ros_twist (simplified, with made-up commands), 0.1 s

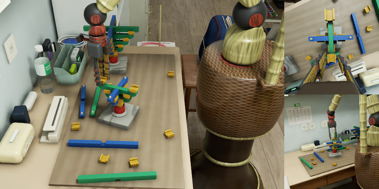R 620 64 202, 0 0 -100, 40 92 0, 41. Camera 493 1158 955, -3 -79 -61, -100 4 0

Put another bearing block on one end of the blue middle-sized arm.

twist: {linear: {x: 0.001, y: 0.000, z: 0.065}, angular: {x: 0.00, y: 0.00, z: 0.00}}
gripper: {position: 0.041}
